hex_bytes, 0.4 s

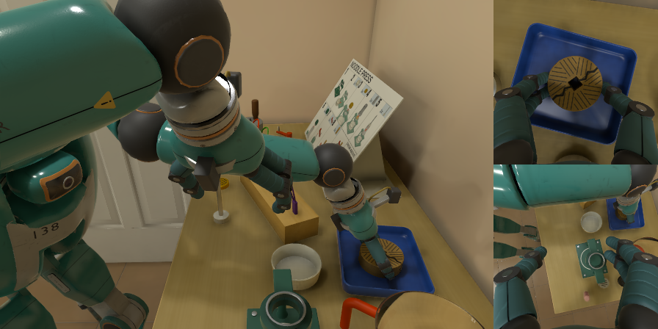R -23 229 340, 10 86 50, 98 0 -20, 89, tips 0 -54 146, 12 53 147, -12 53 147. L 232 471 469, 47 88 4, 6 1 -100, 71, tips 0 44 145, 12 -45 147, -12 -44 147. Base. Camera 1281, -2 49 87, 100 5 0

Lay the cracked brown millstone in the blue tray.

8008008008008008004A18008008008008008008008008007F280482480080080088F80098E8558006A88328006C8832800800800
